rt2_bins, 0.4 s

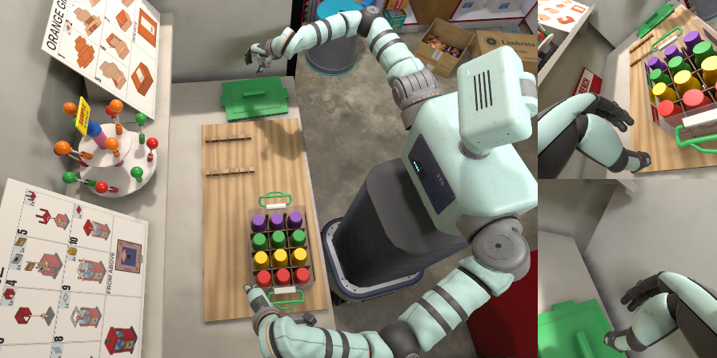R 438 -582 199, 23 -2 -97, 41 -90 12, 40, tips 12 13 105, 18 65 105, 3 65 105. L 608 183 210, 0 0 -100, -31 95 0, 40, tips 12 -13 105, 18 -65 106, 3 -66 105. Base. Camera 624 282 1109, -13 -42 -90, -97 26 1

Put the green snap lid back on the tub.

0 125 115 75 142 133 73 129 128 128 128 128 128 128 128 128 128 128 128 128 128 128 128 128 128 128 128 128 128 128 128 128 128 128 128 128
